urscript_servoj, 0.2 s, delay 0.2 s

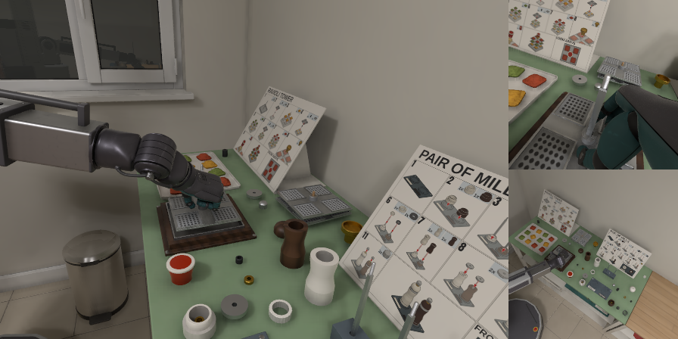R joints 1 81 119 39 -56 -25, 713 126 61, -15 42 -90, 95 32 -1, 19, tips 15 21 122, 15 74 123, 7 36 87, -8 31 78, -18 32 70. Torso joints 688. Base. Camera 791 -561 452, 6 92 -40, 100 -5 4
servoj([0.0099, 1.4138, 0.119, 0.6873, -0.9809, -0.4410])
rq_move(202)
set_thumb([0.015, 0.021, 0.122])
set_index([0.015, 0.074, 0.123])
set_middle([0.007, 0.036, 0.087])
set_ring([-0.008, 0.031, 0.078])
set_little([-0.018, 0.032, 0.070])
set_torso([0.688])
set_base([0.000, 0.000, 0.0000])

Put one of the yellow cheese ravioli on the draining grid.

servoj([0.0106, 1.4398, 0.118, 0.6769, -1.0015, -0.4221])
set_little([-0.018, 0.032, 0.071])
set_base([0.000, 0.000, 0.0001])
